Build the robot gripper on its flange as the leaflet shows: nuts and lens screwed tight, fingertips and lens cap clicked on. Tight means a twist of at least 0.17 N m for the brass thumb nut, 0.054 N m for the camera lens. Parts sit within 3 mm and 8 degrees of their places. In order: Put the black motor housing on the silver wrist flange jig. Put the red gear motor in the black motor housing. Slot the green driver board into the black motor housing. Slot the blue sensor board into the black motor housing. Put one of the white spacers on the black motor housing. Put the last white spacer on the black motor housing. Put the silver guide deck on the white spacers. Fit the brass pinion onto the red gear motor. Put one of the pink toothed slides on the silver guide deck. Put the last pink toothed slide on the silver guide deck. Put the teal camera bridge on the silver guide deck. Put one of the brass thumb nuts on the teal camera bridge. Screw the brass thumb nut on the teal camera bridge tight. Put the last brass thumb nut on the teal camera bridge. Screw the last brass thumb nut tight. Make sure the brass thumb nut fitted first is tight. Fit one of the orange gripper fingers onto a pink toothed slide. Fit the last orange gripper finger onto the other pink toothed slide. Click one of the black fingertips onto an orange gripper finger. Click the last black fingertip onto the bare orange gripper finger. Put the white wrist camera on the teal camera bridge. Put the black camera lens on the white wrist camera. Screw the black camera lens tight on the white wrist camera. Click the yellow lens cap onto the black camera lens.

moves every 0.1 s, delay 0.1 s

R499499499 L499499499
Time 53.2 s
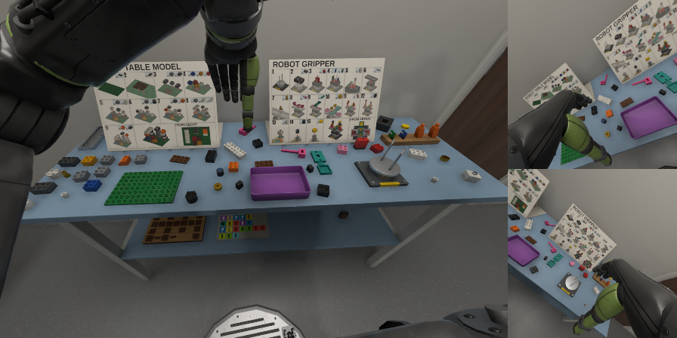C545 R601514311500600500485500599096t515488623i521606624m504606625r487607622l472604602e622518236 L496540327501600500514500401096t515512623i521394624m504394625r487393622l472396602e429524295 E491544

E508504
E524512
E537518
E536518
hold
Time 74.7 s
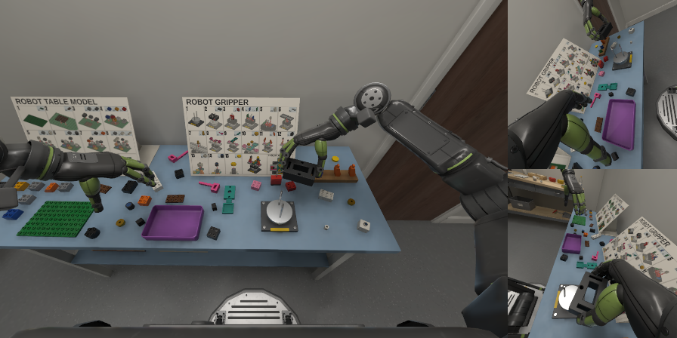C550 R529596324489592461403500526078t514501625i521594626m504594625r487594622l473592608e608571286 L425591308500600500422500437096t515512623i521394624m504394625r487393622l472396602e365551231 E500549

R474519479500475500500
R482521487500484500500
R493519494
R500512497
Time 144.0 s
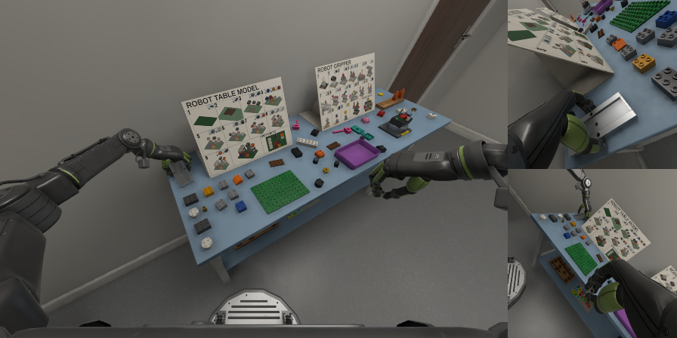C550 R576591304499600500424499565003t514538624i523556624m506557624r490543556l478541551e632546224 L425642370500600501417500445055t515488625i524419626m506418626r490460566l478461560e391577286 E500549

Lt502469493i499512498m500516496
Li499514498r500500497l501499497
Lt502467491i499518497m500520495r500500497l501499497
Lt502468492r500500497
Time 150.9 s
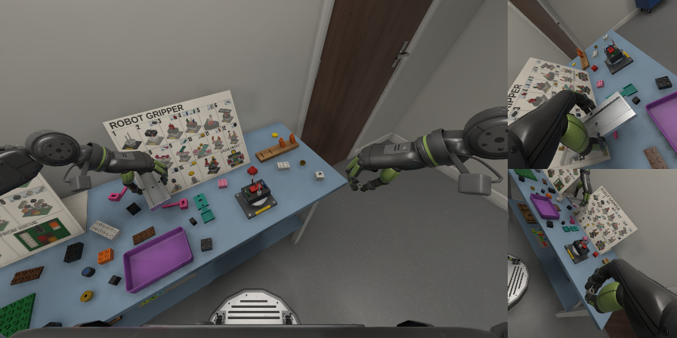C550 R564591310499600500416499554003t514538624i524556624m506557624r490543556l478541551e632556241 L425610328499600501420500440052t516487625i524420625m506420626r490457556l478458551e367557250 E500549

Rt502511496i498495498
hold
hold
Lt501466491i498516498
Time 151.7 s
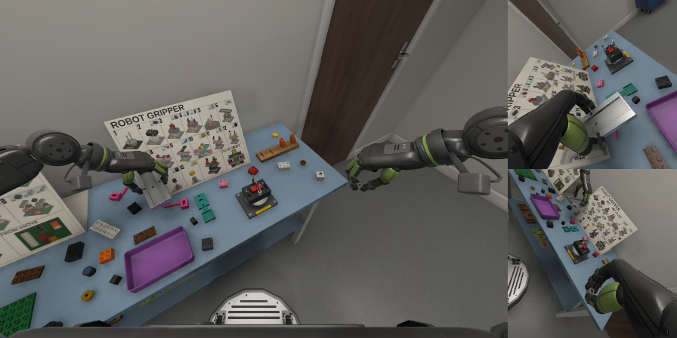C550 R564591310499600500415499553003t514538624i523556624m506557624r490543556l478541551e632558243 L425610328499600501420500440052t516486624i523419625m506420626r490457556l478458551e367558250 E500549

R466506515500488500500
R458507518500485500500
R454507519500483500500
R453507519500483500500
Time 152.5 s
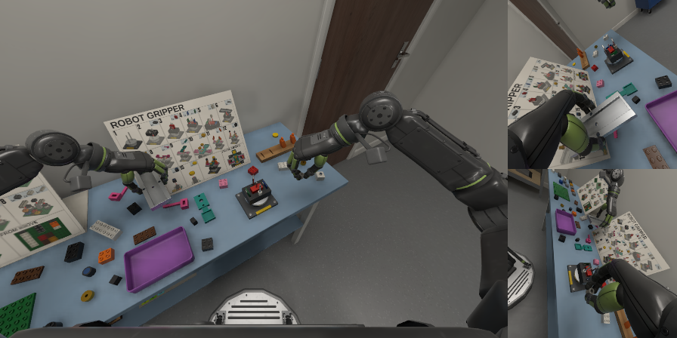C550 R528598326499600499401499510003t514538624i523556624m506557624r490543556l478541551e606574286 L425610328499600501420500440052t516486624i523419625m506420626r490457556l478458551e367557250 E500549

R454508519501483500500
R454508518501483500500
R458510516500484501500
R465513514500487501500
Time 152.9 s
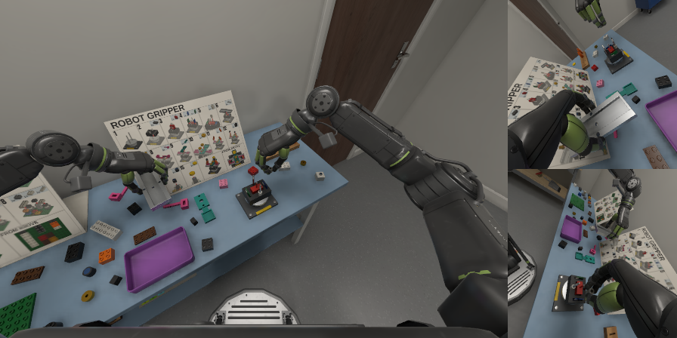C550 R507602335499600500401499484003t514538624i523556624m506557624r490543556l478541551e586576300 L425610328499600500420500440052t516486624i523419625m506420626r490457556l478458551e367557249 E500549

R481516508501492500500
R494516502
R501512500
R501505499
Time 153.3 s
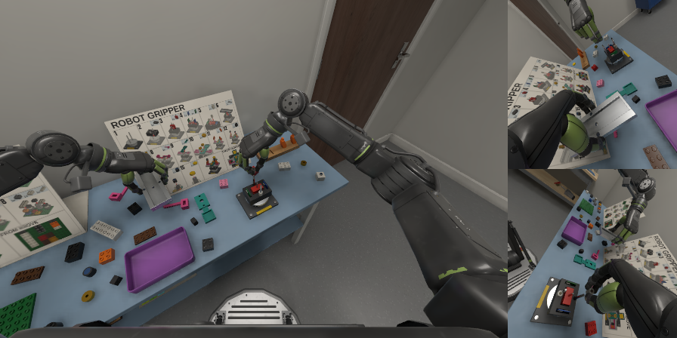C550 R500609338499600500403499474003t514538624i523556624m506557624r490543556l478541551e579578301 L425610328499600500420500440052t516486624i523419625m506420626r490457556l478458551e368557249 E500549

R501501499
hold
hold
hold
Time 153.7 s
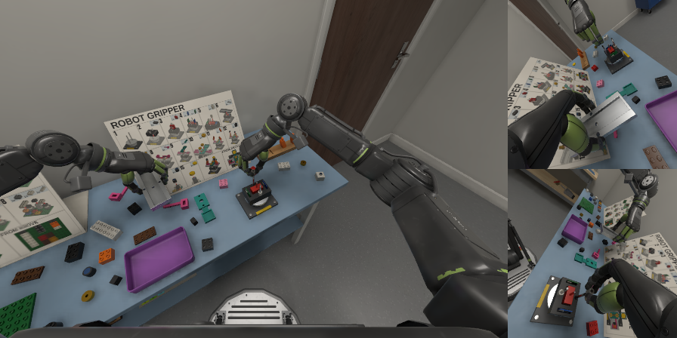C550 R500610338499600500403499475003t514538624i523556624m506557624r490543556l478541551e579579301 L425610328499600501420500440052t516486624i523419625m506420626r490457556l478458551e367557249 E500549

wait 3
R502499499
R503499499
hold
hold
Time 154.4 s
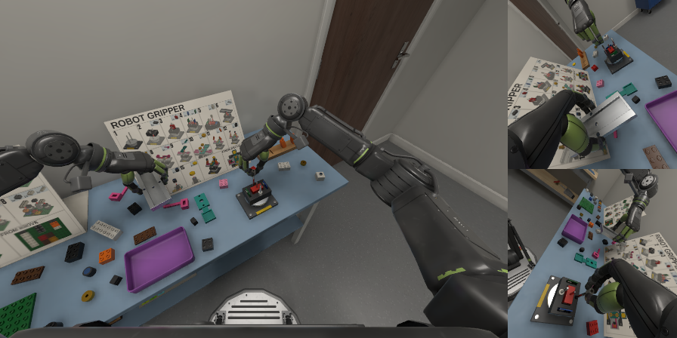C550 R500610338499600500403499475003t514538624i523556624m506557624r490543556l478541551e579579301 L425610328499600500420500440052t516486624i523419625m506420626r490457556l478458551e367557249 E500549

hold
R501502499
R501504499
R501503499
R501501500 Lt500466492i500516498
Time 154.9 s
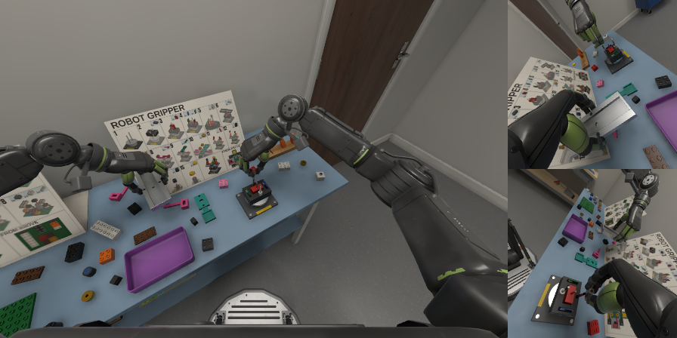C550 R500611338499600500403499475003t514538624i523556624m506557624r490543556l478541551e579579301 L425610328499600500420500440052t516486624i523419625m506420626r490457556l478458551e367557249 E500549

hold
hold
hold
hold
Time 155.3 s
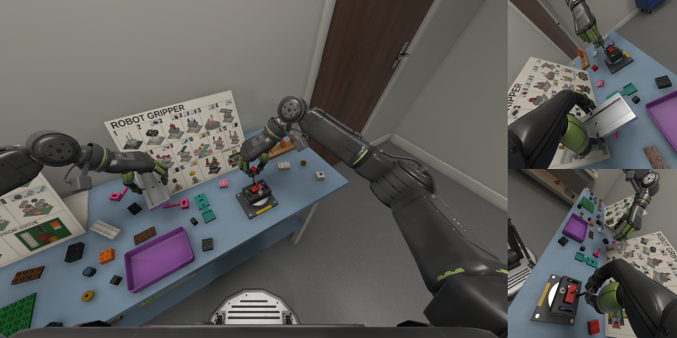C550 R500612338499600500403499475003t514538624i523556624m506557624r490543556l478541551e579579301 L425610328499600500420500440052t513487624i525420625m507420626r490457556l478458551e367557249 E500549

Lt504466491i498515498m499519494
hold
hold
R500501498
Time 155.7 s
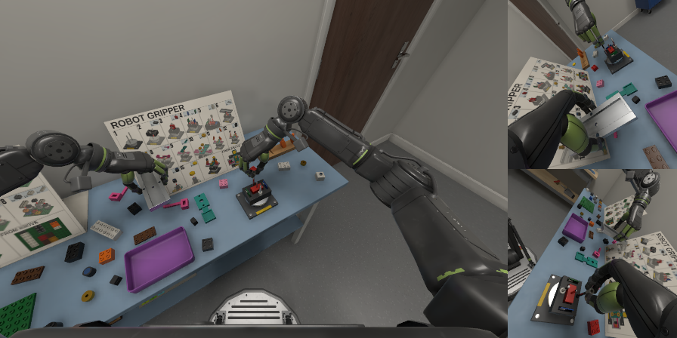C550 R500612338499600500403499475003t514538624i523556624m506557624r490543556l478541551e579579301 L425610328499600500420500440052t514487624i524420625m506420625r490457556l478458551e367557249 E500549

R500503498
R500504499
R501504499
R501506499
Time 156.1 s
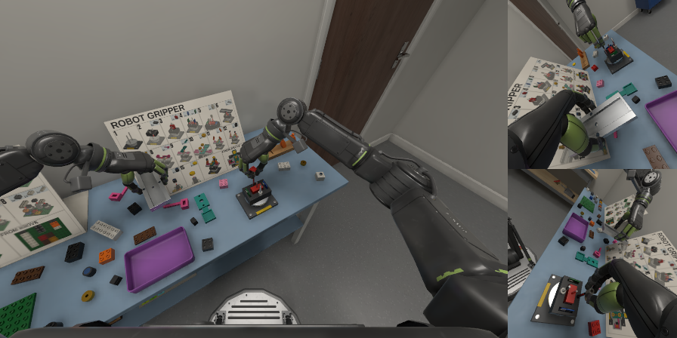C550 R500613338499600500403499475003t514538624i523556624m506557624r490543556l478541551e579580301 L425610328499600500420500440052t514487624i524420626m506420625r490457556l478458551e367557249 E500549

R501507499
R501506499
R501504499
R501502499
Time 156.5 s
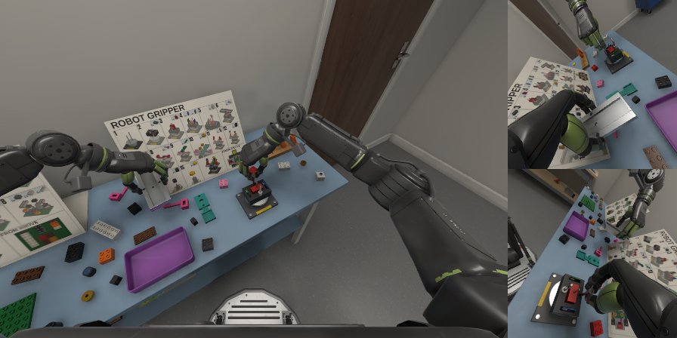C550 R500616338499600500403499475003t514538624i523556624m506557624r490543556l478541551e579582300 L425610328499600500420500440052t514487624i524420626m506420625r490457556l478458551e367557249 E500549

R501501498 Lt504466492
hold
hold
hold
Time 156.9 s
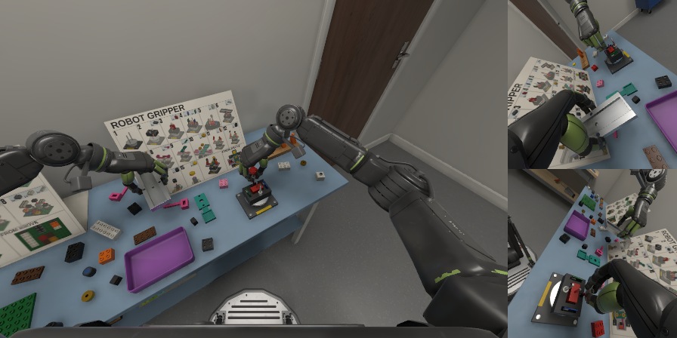C550 R500617338499600500403499475003t514538624i523556624m506557624r490543556l478541551e579582300 L425610328499600500420500440052t516487624i524420626m506420625r490457556l478458551e367557249 E500549

R501507499
R501514499
R501514499
R501509499
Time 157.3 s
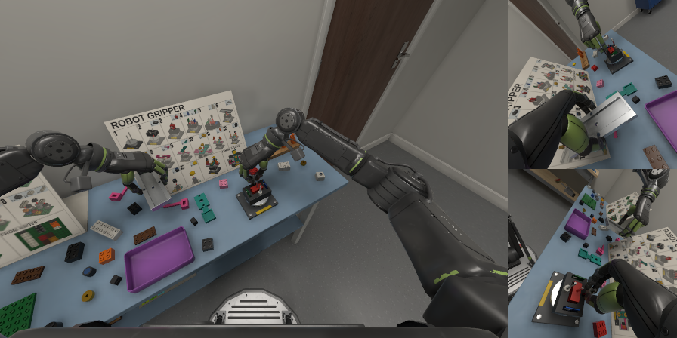C550 R500621338499600500403499475003t514538624i523556624m506557624r490543556l478541551e579584299 L425610328499600501420500440052t516487624i524420626m506420625r490457556l478458551e367557249 E500549

R501504499
hold
hold
hold
Rt501506498i500497499m500497498
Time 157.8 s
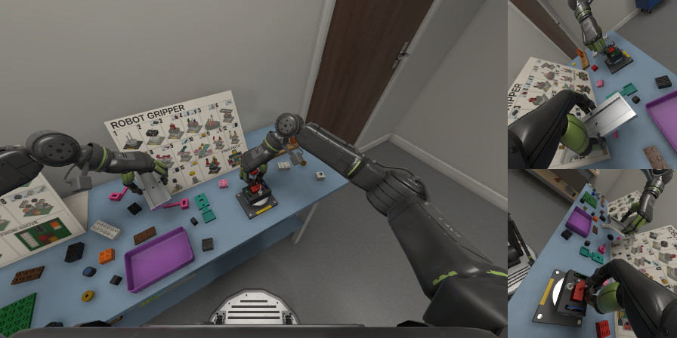C550 R500623338499600500403499475003t514538624i523556624m506557624r490543556l478541551e579585299 L425610328499600501420500440052t516487624i524420626m506420625r490457556l478458551e367557249 E500549

Rt499500500i500499500m500499500
Rt500498500i500502500m500502500
Rt500496500i500504500m500504500
Ri500504500m500504500
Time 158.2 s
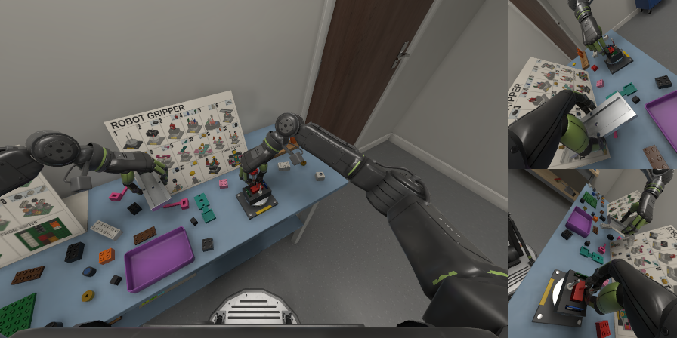C550 R500623338499600500403499475007t514536624i523557624m506558624r490543556l478541551e579585299 L425610328499600500420500440052t516487624i524420626m506420625r490457556l478458551e367557249 E500549

Lt501466492
Rt500497500r500499502l501498502
Ri500502501m500501501r500498506l500498505
Rt501497501m500502501r500499505l500499504
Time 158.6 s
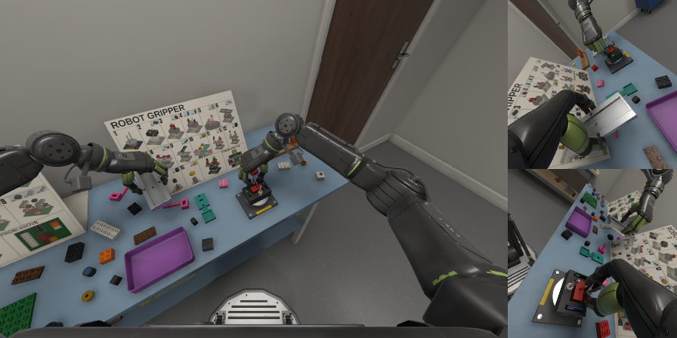C550 R500623338499600500403499475014t514532624i523561625m506561625r490542558l479540553e579585299 L425610328499600500420500440052t516487624i524420626m506420625r490457556l478458551e367557249 E500549

Rr500499503l500499503
Rt501499500i500501500r500498504
Rl500500502
Rl501500502
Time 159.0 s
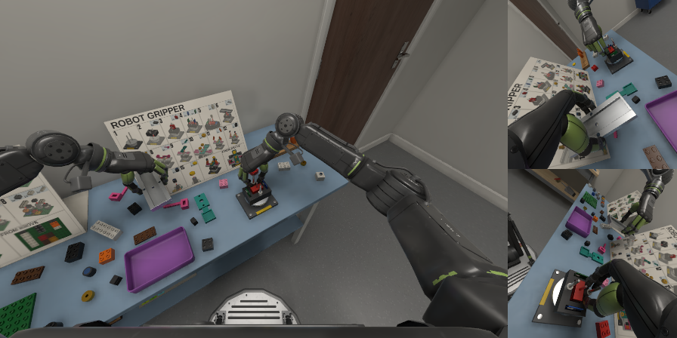C550 R500623338499600500403499475017t515531624i523563625m506563625r490539563l478539556e579585299 L425610328499600500420500440052t516487624i524420626m506420625r490457556l478458551e367557249 E500549

R501492499r500500502
R501478499l501500502e501488505
R501463499r500501501e501481508 L507497499500504500500
R501452499r500501501e500476509 L518496501500511500500
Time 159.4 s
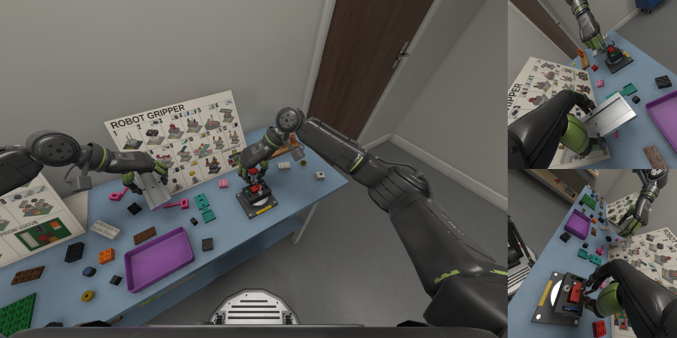C550 R500614338499600500403499475018t515531624i524563625m506563625r490540565l479539559e579580301 L426610328499600500419500442052t516487624i524420626m506420625r490457556l478458551e368558250 E500549

R504449498l500500501 L532495503500519500500
R509452496 L543494504500526500500
R514462494500507501500 L550493504500530500500
R518475492500519501500 L552492505500532500500
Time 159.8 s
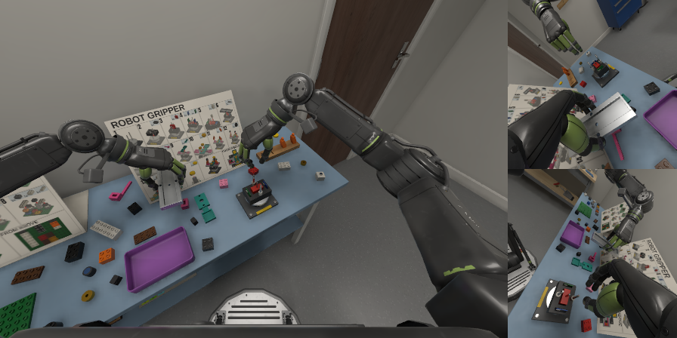C550 R503595337499600500402499478018t515531624i524563625m506563625r490540566l479539559e583571302 L443608329500600501403500474052t516487624i524420626m506420625r490457556l478458551e374562266 E500549

R523486489500529500500 L554492504500533500500
R528493487500533500500 L553493504500532500500e537507551
R531497485500534500500 L552493504500532500500e543503550
R534498484500534501500 L553493504500532500500e549501548
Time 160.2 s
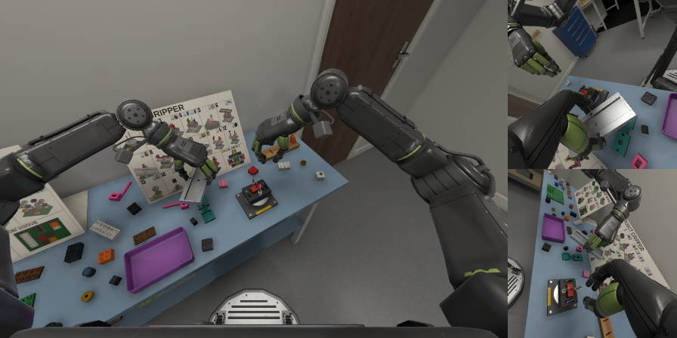C550 R514591332499600501403499525018t515531624i524563625m506563625r490540566l479539559e599571293 L465606331500600500403500524052t516487624i524420626m506420625r490457556l478458551e389565288 E500549

R537499484500533501500 L552493505500532499500e554499544
R540499482500531500500 L552493505500532499500
R544499480500522500500 L551493504500531500500
R548499478499510500500 L549493504501530500500
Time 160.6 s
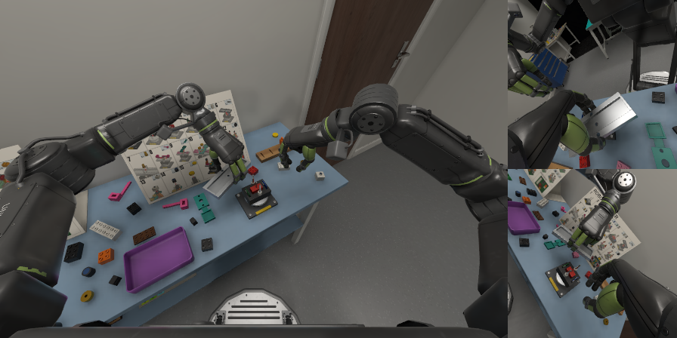C550 R531591324499600502422498563018t515531624i524563625m506563625r490540566l479539559e615569278 L488604333500600500425500566052t515487624i524420626m506420625r490457556l478458551e415565305 E500549

R550499477 L542495503501527500500
R550499477 L532500502500522500500
R550499477 L520507501500515500500
R549498477 L509513500
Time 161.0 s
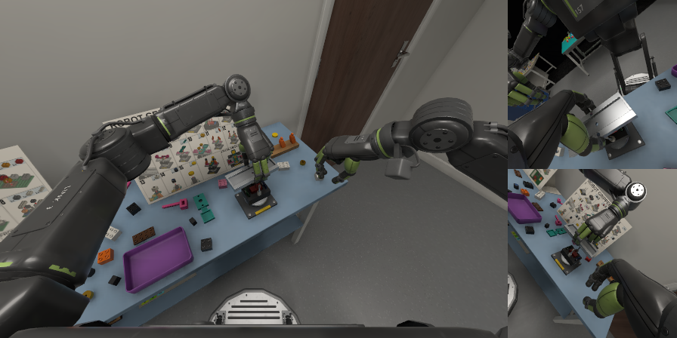C550 R553591315499600501424498565018t515531624i524563625m506563625r490540566l479539559e628562253 L502604334500600500451500587052t515487624i524420626m506420625r490457556l478458551e436563310 E500549

R546498478 L501513499
R543499479 L499508499
R535499484 L499502499
R524499489 L500500499e502497501
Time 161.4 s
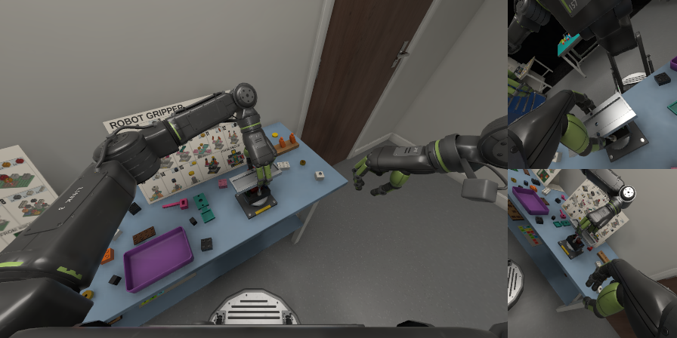C550 R571591307499600501424498565018t515531624i524563625m506563625r490540566l479539559e633549230 L503609335500600500452500588052t515487624i524420626m506420625r490457556l478458551e438566311 E500549

R513499494
R505499497 L499498500
hold
hold
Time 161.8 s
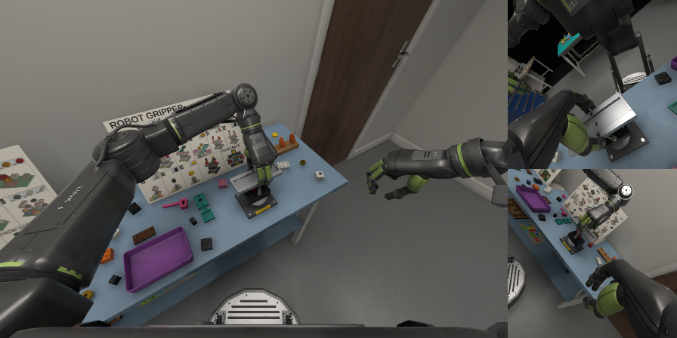C550 R575591305499600501424499565018t515531624i524563625m506563625r490540566l479539559e632546225 L503609335500600500451500587052t515487624i524420626m506420625r490457556l478458551e438565310 E500549

hold
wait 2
R497499499
R496499499
hold
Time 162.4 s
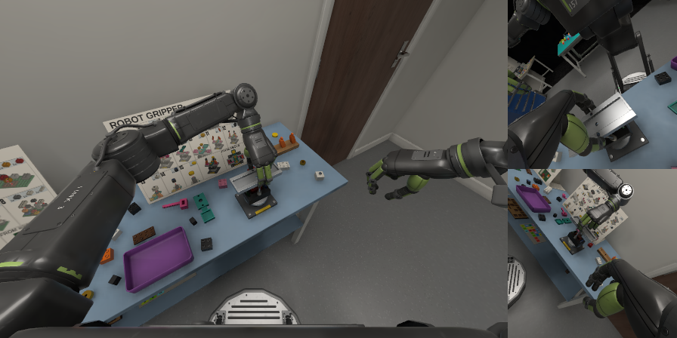C550 R574591305499600501424499565018t515531624i524563625m506563625r490540566l479539559e632547226 L503609335500600500451500587052t515487624i524420626m506420625r490457556l478458551e438565310 E500549

hold
hold
L499500498500501499500
L498502498
L498502498500501499500
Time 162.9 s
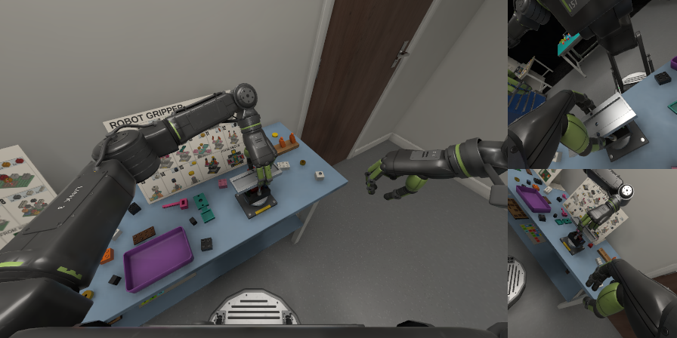C550 R574591305499600501424499565018t515531624i524563625m506563625r490540566l479539559e632547226 L503609335501600500452500588052t515487624i524420626m506420625r490457556l478458551e438565310 E500549

hold
hold
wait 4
L499500498
L499502498
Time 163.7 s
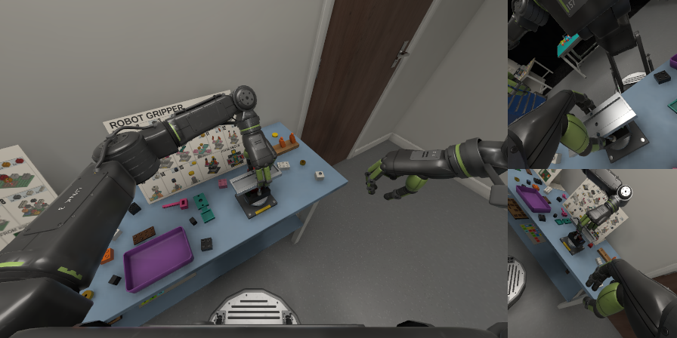C550 R574591305499600500424499565018t515531624i524563625m506563625r490540566l479539559e632547226 L503610334502600500453501588052t515487624i524420626m506420625r490457556l478458551e437566310 E500549

L498503499
L498504499
L499505498
L499505499t501466492m500518495
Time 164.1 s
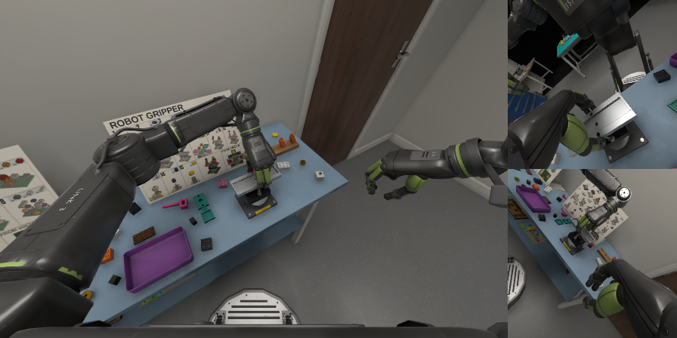C550 R574591305499600501424499565018t515531624i524563625m506563625r490540566l479539559e632547226 L503612334502600500453501588052t515487624i524420626m506420625r490457556l478458551e437567310 E500549

L499504499
L499505499
L499509499
L499513499
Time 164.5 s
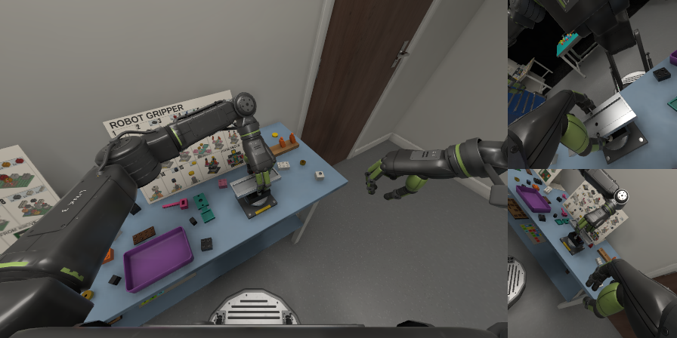C550 R574591305499600501424499565018t515531624i524563625m506563625r490540566l479539559e632547226 L503615334502600500453501588052t515487624i524420626m507420625r490457556l478458551e437569310 E500549

L499513498
L499507498
L499502499
hold
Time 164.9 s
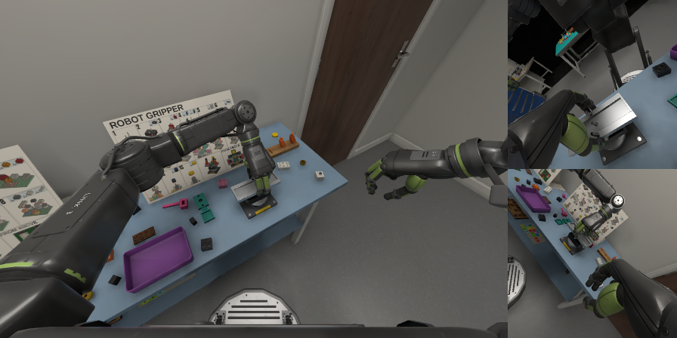C550 R574591305499600500424499565018t515531624i524563625m506563625r490540566l479539559e632547226 L503620334502600500453501588052t514487624i524420626m507420625r490457556l478458551e438571309 E500549

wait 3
Lt503465492
hold
hold
L498499498
hold
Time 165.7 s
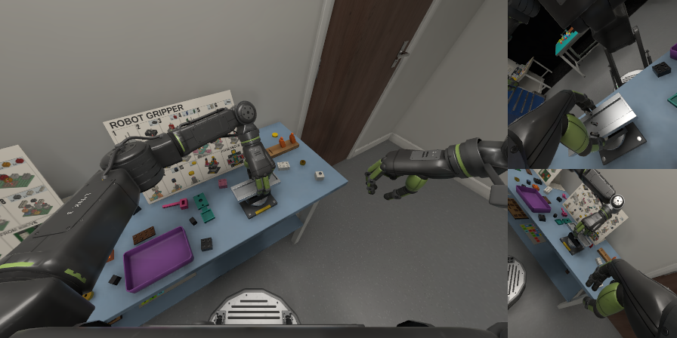C550 R574591305499600501424499565018t515531624i524563625m506563625r490540566l479539559e632547226 L503620334502600500453501588052t515487624i524420626m507420625r490457556l478458551e438571309 E500549

L499499499
hold
L499500499t502482497i499508499m499509498
Lt499500500i500501500m500501500
Lt500502500i500498500m500498500
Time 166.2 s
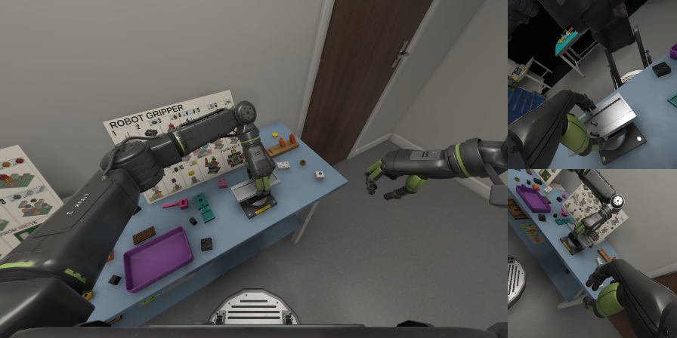C550 R574591305499600501424499565018t515531624i524563625m506563625r490540566l479539559e632547226 L503620334502600500453501588053t515488624i524420626m506420625r490457556l478458551e438571309 E500549

Lt500504500i500496500m500496500
Lt500508500i500492500m500492500r500501502l500501501
Lt501506500i500493500m500493500r500503503l500501504
Lt501502500i500498500m500498500r500502506l500501503
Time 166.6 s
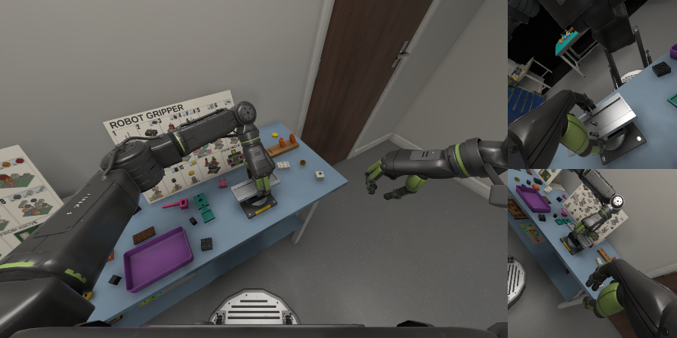C550 R574591305499600500424499565018t515531624i524563625m506563625r490540566l479539559e632547226 L503621334502600500453501588065t514494624i524414626m506414625r490458557l478459552e438571309 E500549

Lr500501504l501501505
Lt500498500l500500503
Lr500500502l500500503
Lt500499500r500500502l500500502
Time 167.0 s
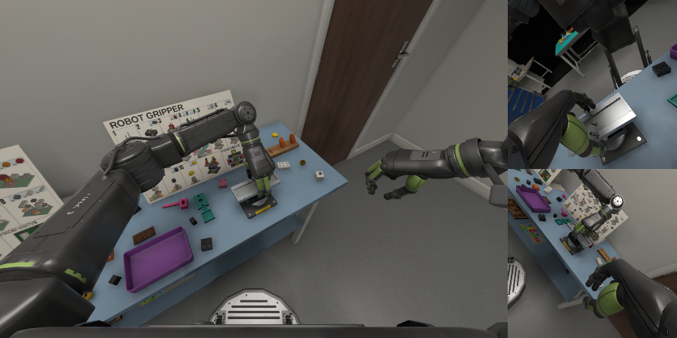C550 R574591305499600501424499565018t515531624i524563625m506563625r490540566l479539559e632547226 L503620334502600500453501588066t515494624i524413626m506413625r490460562l478460557e438571309 E500549

Lr500500502
Lt500499500r500500502
L499492499r500500502l501501501
L498481499r500500502
L495469499500498500500e494483503
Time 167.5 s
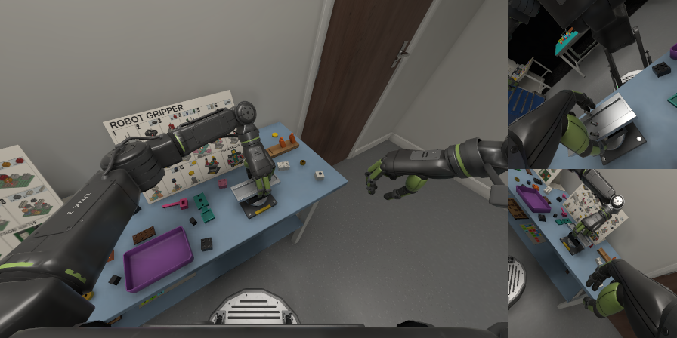C550 R574591305499600500424499565018t515531624i524563625m506563625r490540566l479539559e632547226 L503618334502600500453501588065t515493624i524413626m506413625r490460565l479461559e437570310 E500549

L490460500500494500500e486479502
L479461503500487500500
L466470505500480500500
L459487506500477500500
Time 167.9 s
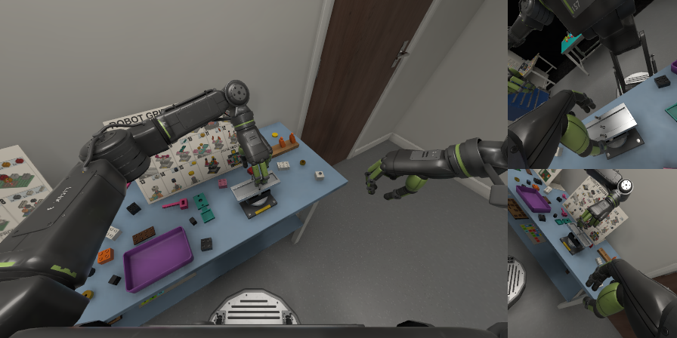C550 R574591305499600500424499565018t515531624i524563625m506563625r490540566l479539559e632547226 L496603336501600500441500581065t515493624i524413626m506413625r490460566l479461559e425563309 E500549

L459508506499477500500
L468520505499481500500
L479521503500488501500e479508489
L489515501500494501500e489505493
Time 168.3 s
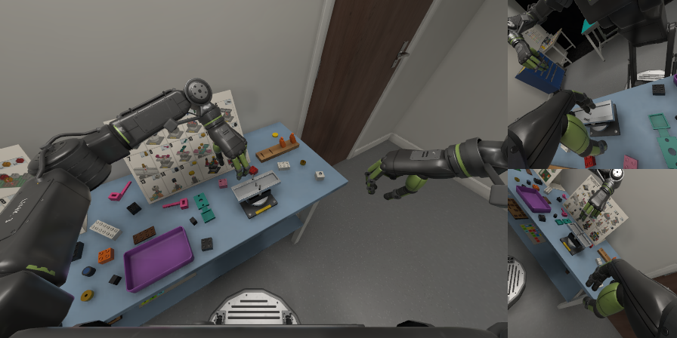C550 R574591305499600501424499565018t515531624i524563625m506563625r490540566l479539559e633547226 L483606339501600500420501561065t515493624i524413626m506413625r490460566l479461559e413566304 E500549

R500499499 L496506500500497500500e497503498
L499501499e499501499
Le500499500
hold
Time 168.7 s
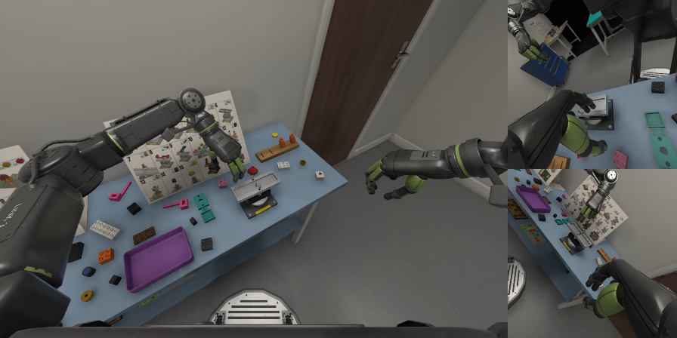C550 R574591305499600501424499565018t515531624i524563625m506563625r490540566l479539559e632547226 L480610339501600500417500555065t515493624i524413626m506413625r490460566l479461559e409567302 E500549

hold
B499502504
B497506516
B495513532
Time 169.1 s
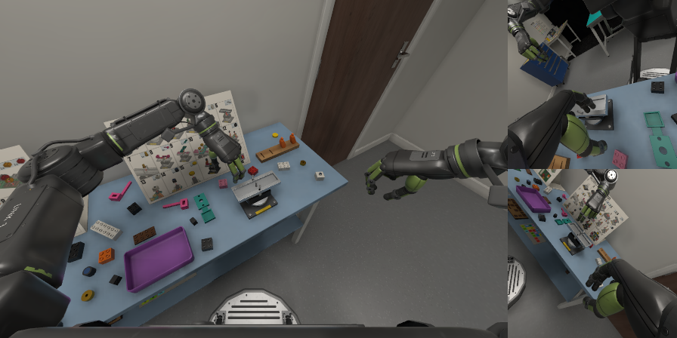C550 R574592305499600500424499565018t515531624i524563625m506563625r490540566l479539559e631547227 L480610339500600500417500556065t515493624i524413626m506413625r490460566l479461559e408567301 E500549

B492519547
B490524558
B488527565
B488528567
